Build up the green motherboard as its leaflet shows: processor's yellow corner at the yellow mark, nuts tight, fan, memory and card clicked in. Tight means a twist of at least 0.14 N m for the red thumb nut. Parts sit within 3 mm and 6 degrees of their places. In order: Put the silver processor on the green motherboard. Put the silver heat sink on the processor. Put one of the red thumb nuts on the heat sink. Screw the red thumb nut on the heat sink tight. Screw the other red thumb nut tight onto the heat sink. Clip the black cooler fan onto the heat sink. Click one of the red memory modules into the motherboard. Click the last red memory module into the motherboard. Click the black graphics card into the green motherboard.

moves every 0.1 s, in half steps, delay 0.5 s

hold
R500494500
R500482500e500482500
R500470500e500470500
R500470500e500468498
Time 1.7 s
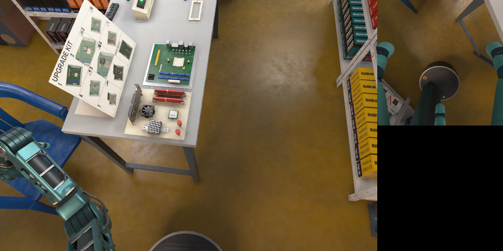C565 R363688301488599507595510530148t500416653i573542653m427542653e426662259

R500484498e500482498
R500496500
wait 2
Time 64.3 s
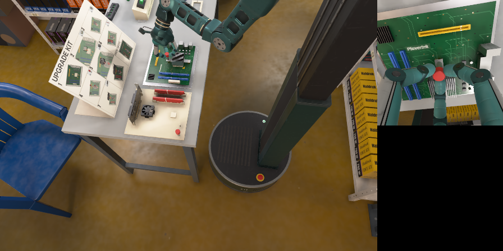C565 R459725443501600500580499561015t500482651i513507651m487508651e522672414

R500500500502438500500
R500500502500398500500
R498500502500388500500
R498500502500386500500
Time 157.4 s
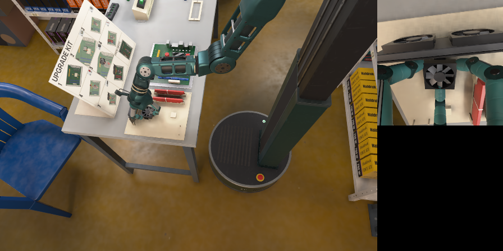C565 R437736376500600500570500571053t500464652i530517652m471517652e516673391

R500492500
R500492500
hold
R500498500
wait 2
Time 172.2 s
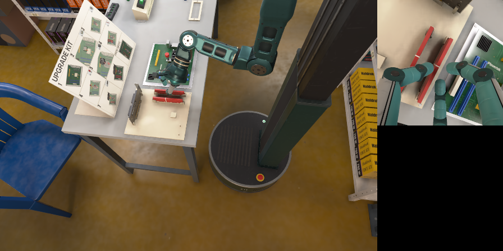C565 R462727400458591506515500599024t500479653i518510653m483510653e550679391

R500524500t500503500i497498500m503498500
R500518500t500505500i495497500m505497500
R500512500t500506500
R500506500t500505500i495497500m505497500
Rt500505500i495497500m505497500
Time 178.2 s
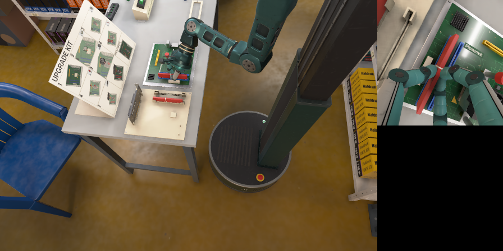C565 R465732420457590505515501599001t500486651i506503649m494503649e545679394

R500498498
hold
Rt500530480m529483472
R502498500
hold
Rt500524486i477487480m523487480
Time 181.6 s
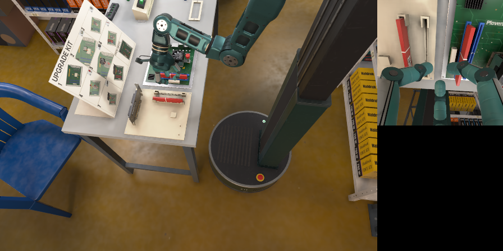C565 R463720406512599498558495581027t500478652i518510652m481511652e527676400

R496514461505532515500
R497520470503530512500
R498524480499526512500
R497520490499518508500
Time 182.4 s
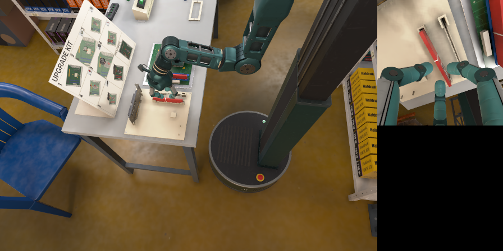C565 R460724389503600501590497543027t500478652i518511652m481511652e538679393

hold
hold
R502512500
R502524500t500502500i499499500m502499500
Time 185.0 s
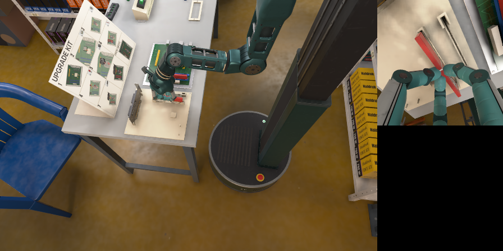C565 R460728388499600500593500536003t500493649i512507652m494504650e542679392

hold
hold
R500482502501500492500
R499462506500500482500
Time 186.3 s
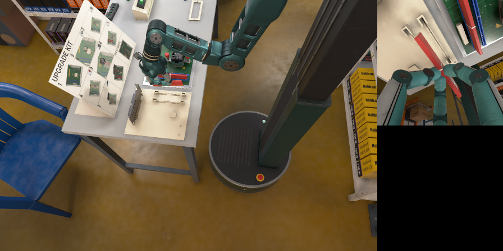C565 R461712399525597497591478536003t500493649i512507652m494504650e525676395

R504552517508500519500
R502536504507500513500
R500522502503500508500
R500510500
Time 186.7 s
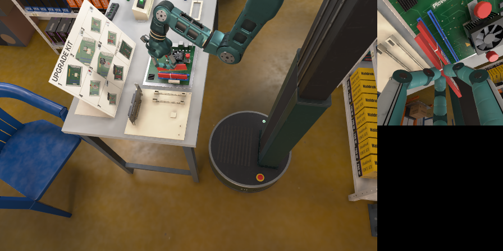C565 R465717420519598492592485536003t500493649i512507652m494504650e525676402

R500504500
hold
hold
hold
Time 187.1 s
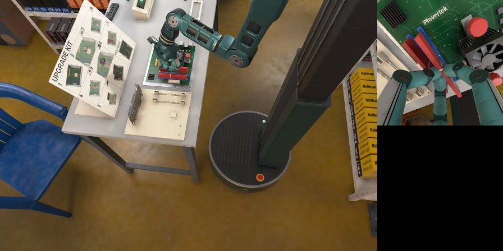C565 R465726424507600496593495535003t500493649i512507652m494504650e534678400

R500504498
R500510498
R500512500
R500510500
hold
R500502500
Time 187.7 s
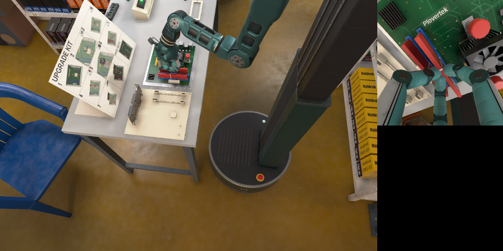C565 R465727424506600496593496536003t500493649i512507652m494504650e535678400

Rt500505497i485491491m509495494
Rt500498501i494496497m500500499
R500500502t500493503i500500501m494504503
Rt500493503m493504503
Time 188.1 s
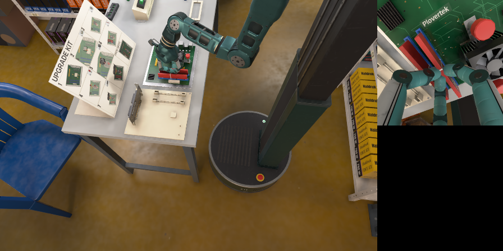C565 R465730424506600496593496536003t500493649i512507652m494504649e535678399

Rt500493503i500500499m493504503
R500498500i500500499m495503502
R500492500t500499500m499501500
R500486500
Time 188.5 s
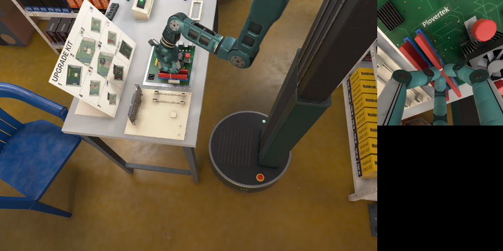C565 R465730424506600496593496536004t500492650i513507652m493504650e535678399

R500480502t500501499
R500478500t500504500i498499500m502499500
R500482500503500506500t500505500i496498500m504498500
R502492500507500511500t500505500
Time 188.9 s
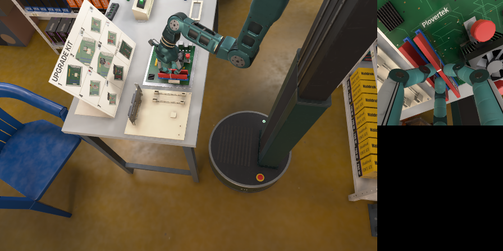C565 R465730424506600496593496536015t500484653i513508652m486508653e535678400

R502498498507500509500t500505500i496498500m504497500
Rt500505500i496498500m504497500
R500502500t500505500i496498500m504497500
Rt500504500i496498500m505497500
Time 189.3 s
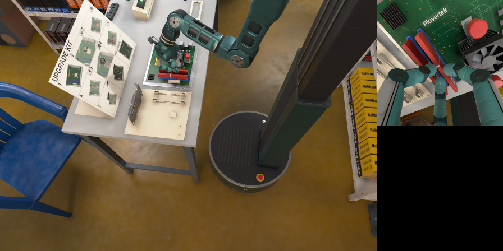C565 R465726424506600496593496536014t500485652i513508652m486508652e535678400

Rt500502499i498499499m503498499
Rt500506497i494497496m506496496
Ri494496497
R500502500
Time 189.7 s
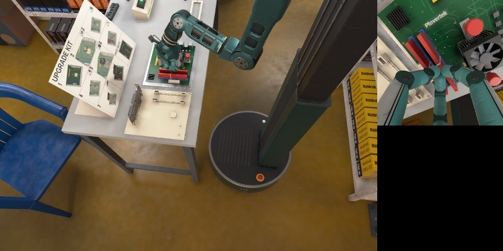C565 R465725424500600500593500536002t500492653i509505652m491505653e538678398

R500506502498500500500
R500512502
R500514500
R502516498
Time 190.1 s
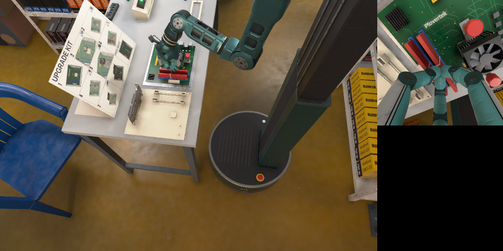C565 R465725424500600500593500536000t500493653i507504653m493504653e538678398

R502520498500500500500t500511495i488493492m513493493
Rt500516491i480489486m520489487
R502520500t500518489i479488484m522488485
Ri479488485
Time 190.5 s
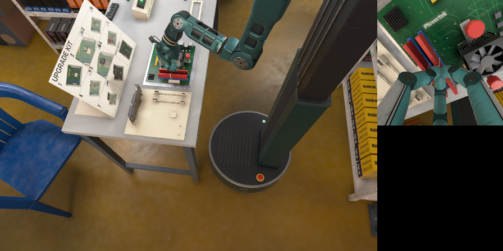C565 R465726424500600499593500535000t500493653i507504653m493504653e538678398

Rt500517490
R502514500
R502500500500500496500
R500482498499498492500i480488486m520488486
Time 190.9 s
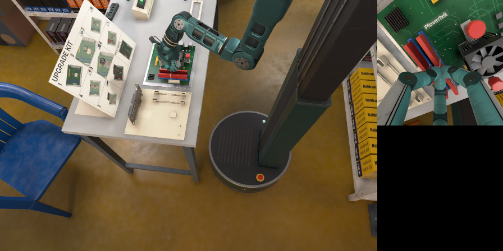C565 R465727424499600500594501535000t500494652i506504652m494504652e538678398

R492466495496494483500t500507494i489494491m511494491
R485456490493490473500t500489499i507504498m493504498
R478458484492488465500t500481499i519511500m481511500
R468464477490488465500t500479501i520512502m480512502
R459472470489488467500t500484501
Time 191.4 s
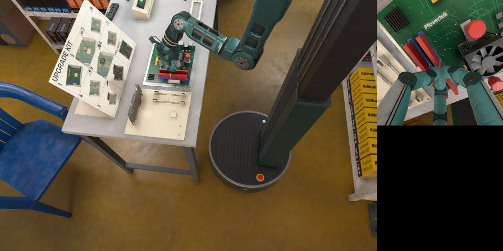C565 R465727424500600500594500535000t500494652i506504652m494503652e538678398

R452478463489486467500t500492501
R444482454489484469500
R435486445491482473500
R428490436494478483500
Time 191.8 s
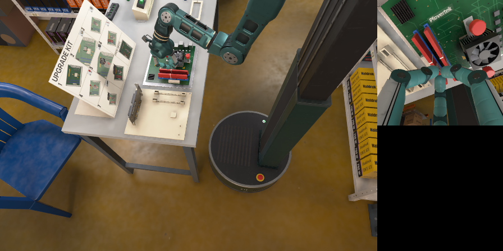C565 R463719422517598496590486542013t500484651i512507650m488507650e526676403

R425494430498476496500
R428498432505476513500
R436500439510476523500
R447502448513478527500
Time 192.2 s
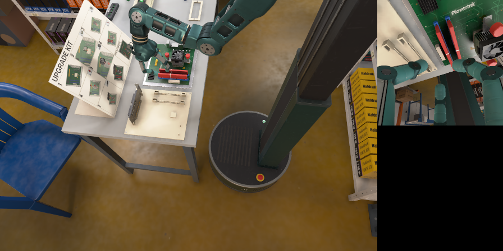C565 R454714414542590491579468552045t500469652i527516653m473515653e505666407

R456504455517482528500
R464512462517482528500
R467518467517482528500
R474522475518486524500
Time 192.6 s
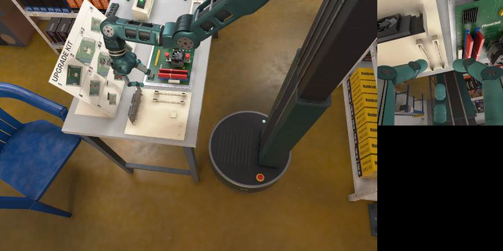C565 R438712401547588499567465565046t500469653i527516653m473516653e488654402

R486524482514488520500
R493520491509492513500
R498514498505496507500
R500508502
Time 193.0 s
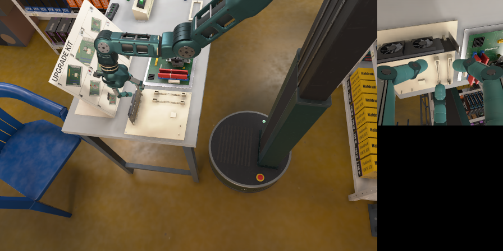C565 R428713391528595515563470571046t500469653i527516653m473516653e488655393

hold
R500502500
hold
hold
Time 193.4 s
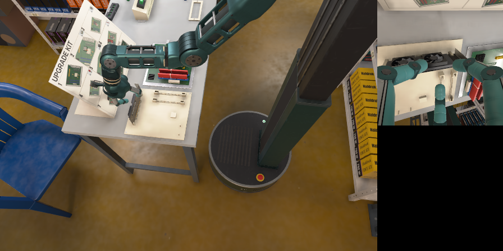C565 R423718387513595527561471574046t500469653i527516653m473516653e492659389

hold
R502512500
R502524500
R500532500
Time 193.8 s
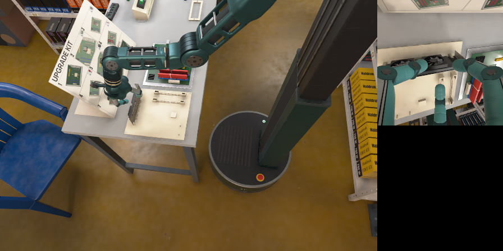C565 R423719388512595528561471574046t500469653i527516653m473516653e493659389

R498530498t500503500i497498500m503498500
R500524498t500509500i492495500m508496500
R500518498t500512500i489494500m511494500
R500510500t500512500i489493500m511494500
R500504500t500512500i489494500m511494500
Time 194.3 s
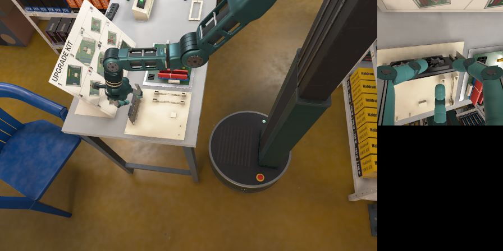C565 R423722387512595528561471574046t500469653i527516653m473516653e493659389

Rt500508496i489493494m511494494
Rt500518488i476486482m525486482
Rt500527480i467481469m536479468
Ri468482471m537479468
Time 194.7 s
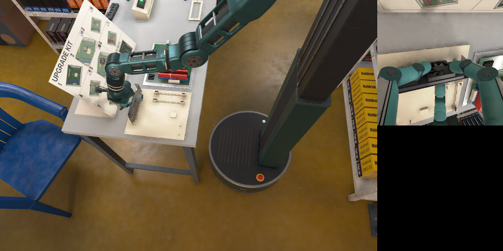C565 R423727387512595528561471574030t500477653i521512653m479512653e492659388

Rt500520486
Ri472484475
Rt500517488
hold
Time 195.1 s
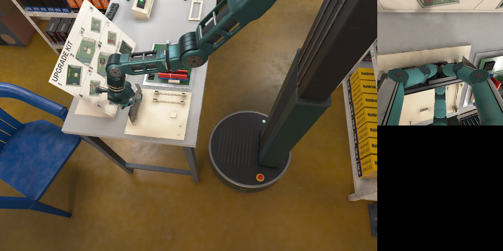C565 R423728387512595528561471574014t500487651i512507651m483510653e493659388

hold
R504496498
R504486498
R504474498
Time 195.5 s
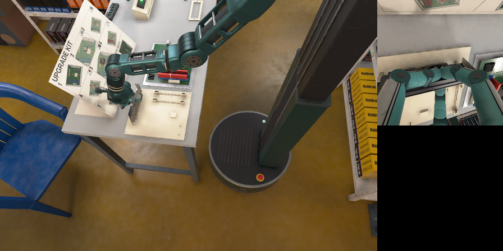C565 R423728387512595528561471574008t500493646i508504649m482511653e492659388

R504462500
R504462500
R504472500
R500478500
R496488500
R496494500
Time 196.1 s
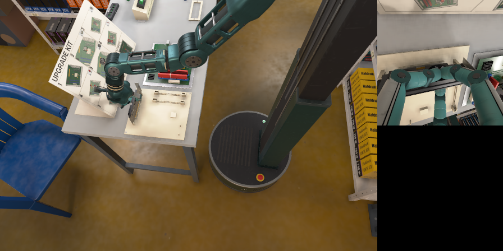C565 R423725387512595528561471574007t500494646i507504648m481511653e493659388

hold
hold
hold
hold
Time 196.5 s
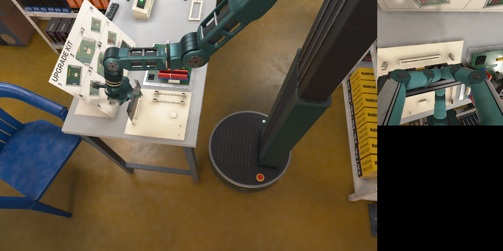C565 R424719387512595528561471574007t500494646i507504648m481511653e493659388

R501482508495502493500
R504466522491502487500
R509464551484504478500
R518476578479506472500
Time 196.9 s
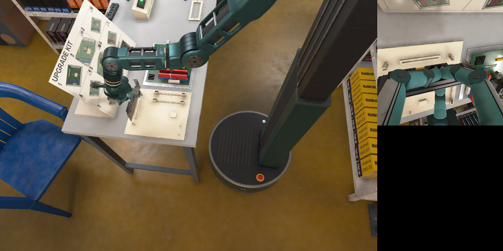C565 R423719387512595528561471574007t500494646i507504648m481511653e493659388

R522486599475506471500
R525494607474504475500
R527498607478504482500
R529498608481504488500
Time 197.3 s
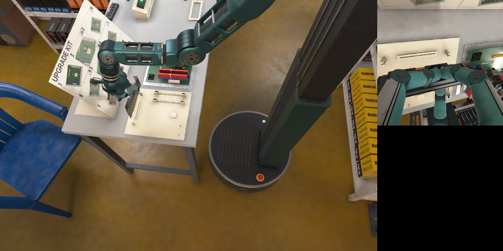C565 R424715390518595524560470574007t500494646i507504648m481511653e491657390

R529498608488502499500
R529498608497500508500
R532502604509498515500
R530504602516496520500
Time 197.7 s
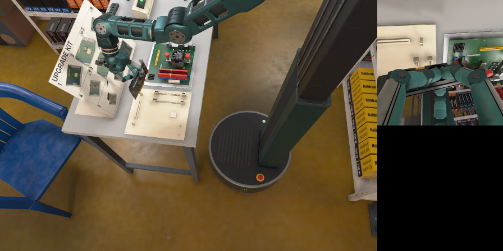C565 R430713411537593506557472577007t500494646i507504648m481511653e483648404

R529514589524494523500
R525524575530494521500
R519534552528496517500
R511536533525496515500
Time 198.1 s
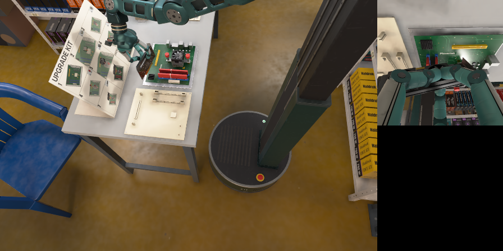C565 R436713433536593500558478578007t500494646i507504648m481511653e483643420

R505530515517496510500
R502520504510498505500
R500510500
hold
